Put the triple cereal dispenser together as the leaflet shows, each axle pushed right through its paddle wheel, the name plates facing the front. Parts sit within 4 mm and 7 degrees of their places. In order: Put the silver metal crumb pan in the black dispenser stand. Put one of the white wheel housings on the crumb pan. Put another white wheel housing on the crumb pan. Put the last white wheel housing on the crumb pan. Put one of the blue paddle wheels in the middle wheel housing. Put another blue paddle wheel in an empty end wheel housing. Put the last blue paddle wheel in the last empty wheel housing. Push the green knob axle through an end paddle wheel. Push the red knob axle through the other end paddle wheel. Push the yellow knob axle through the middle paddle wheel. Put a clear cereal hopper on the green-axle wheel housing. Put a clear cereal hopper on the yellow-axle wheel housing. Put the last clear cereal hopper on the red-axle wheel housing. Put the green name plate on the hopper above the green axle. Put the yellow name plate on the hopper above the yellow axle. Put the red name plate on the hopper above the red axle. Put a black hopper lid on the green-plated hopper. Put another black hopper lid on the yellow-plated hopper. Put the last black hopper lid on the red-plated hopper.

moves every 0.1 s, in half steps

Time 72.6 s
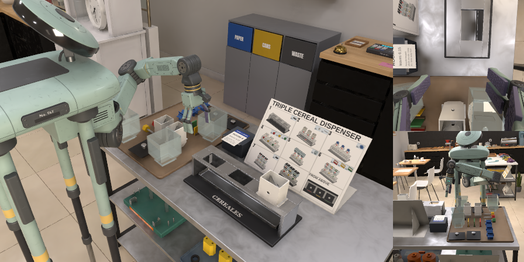C533 R502675529515598486428501431096e429646590

R434520586492500496500
R435520583494500496500
R435520583494500494500e387554498
R433522584494498494500e377536485
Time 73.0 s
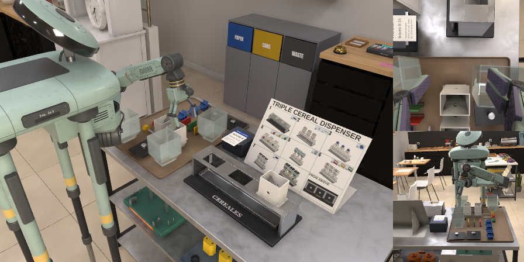C533 R488680548520596480428501430096e404660592

R437526581494498496500e382528477
R439528576494500496500e402534472
R450524564494500496500e414520470
R462518549e437506475
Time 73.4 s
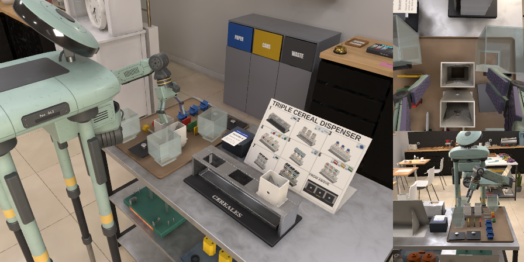C533 R475685563524594476429500430096e381667586

R480510528e466498486
R494504508500500500500e492502496
hold
R500500500
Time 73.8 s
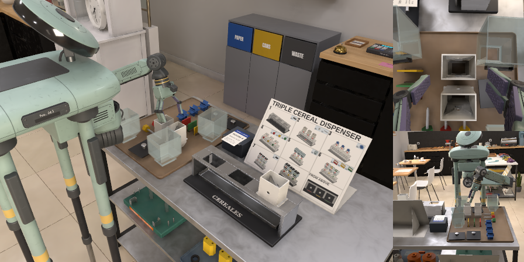C533 R474686565524594476428500430096e377667585

R500504500
R504520494
R509538490
R513548487
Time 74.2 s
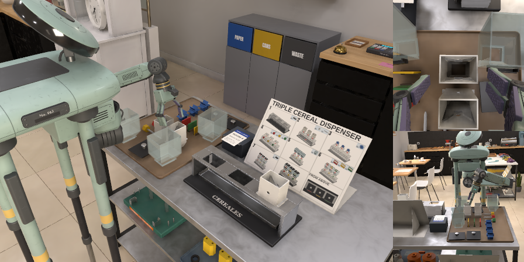C533 R475692564524594476429500430096e377669585

R512552485
R513548487
R511540490
R506524494
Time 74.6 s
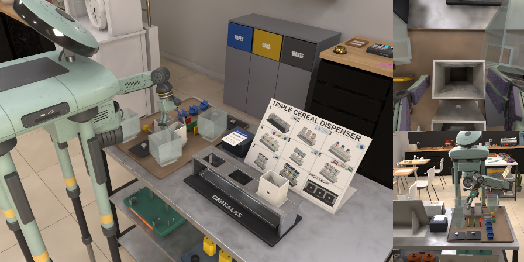C533 R478701561524594476428500430096e378675585

hold
hold
R500498500500500500470
R500500500
hold
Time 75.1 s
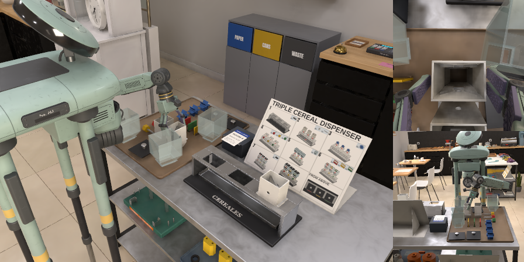C533 R478701561524594476428500430090e378675585

hold
hold
hold
hold
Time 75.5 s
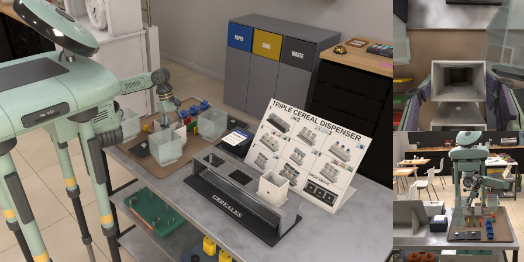C533 R478702561524594476428500430076e378675585

hold
hold
hold
R500476500500504500500
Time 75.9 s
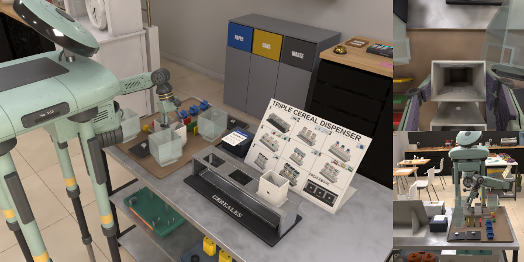C533 R478702561524594476428500430075e378675585

R499450498503510501500
R503430495505520503500
R506424492505530503500
R510422486505534503500e545438514
